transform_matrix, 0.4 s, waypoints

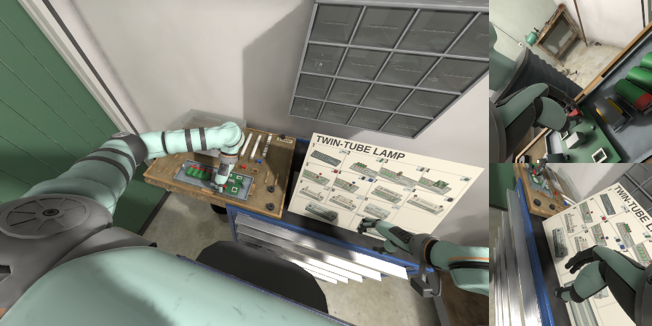R 281 -281 1060, 0 0 -100, 82 57 0, 37, tips 13 15 104, 20 64 106, 5 64 105. L 335 195 1017, 6 -1 -100, 100 2 6, 6, tips 13 -30 104, 20 -48 105, 6 -49 105. Base. Head 18 52. Camera 64 22 1560, 58 19 -79, 31 -95 0
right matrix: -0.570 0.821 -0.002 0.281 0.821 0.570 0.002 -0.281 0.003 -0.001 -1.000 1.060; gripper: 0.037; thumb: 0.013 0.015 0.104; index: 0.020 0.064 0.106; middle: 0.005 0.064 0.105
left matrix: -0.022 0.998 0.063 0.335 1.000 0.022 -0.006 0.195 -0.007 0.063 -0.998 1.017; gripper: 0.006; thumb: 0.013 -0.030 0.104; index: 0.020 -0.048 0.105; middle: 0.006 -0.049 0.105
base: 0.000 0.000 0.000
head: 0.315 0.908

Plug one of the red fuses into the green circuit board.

right matrix: -0.570 0.821 -0.002 0.282 0.821 0.570 0.001 -0.281 0.002 -0.001 -1.000 1.060; thumb: 0.013 0.015 0.105
left matrix: -0.022 0.998 0.062 0.335 1.000 0.022 -0.005 0.195 -0.006 0.062 -0.998 1.021; gripper: 0.000; thumb: 0.015 -0.049 0.096; index: 0.019 -0.039 0.101; middle: 0.005 -0.042 0.102
head: 0.314 0.908
